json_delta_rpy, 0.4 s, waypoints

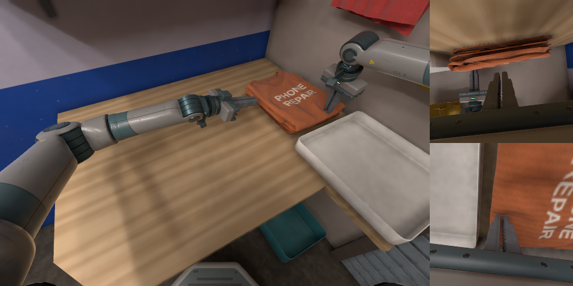R 711 -450 862, 17 -19 -97, 87 48 6, 6. L 707 -144 903, 47 -84 -26, 87 49 1, 5. Base. Head 0 50. Camera 132 -1 1346, 64 0 -77, 0 -100 0

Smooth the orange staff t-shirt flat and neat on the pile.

{"right": {"position": {"x": -0.2, "y": -0.8, "z": 8.4}, "rotation": {"roll": 0.1, "pitch": 0.3, "yaw": 0.0}, "grip": 0.06}, "left": {"position": {"x": 1.4, "y": -0.8, "z": -1.3}, "rotation": {"roll": 0.0, "pitch": 0.1, "yaw": 0.0}, "grip": 0.06}, "base": {"forward": -0.1, "left": 0.1, "turn_left": 0.0}}
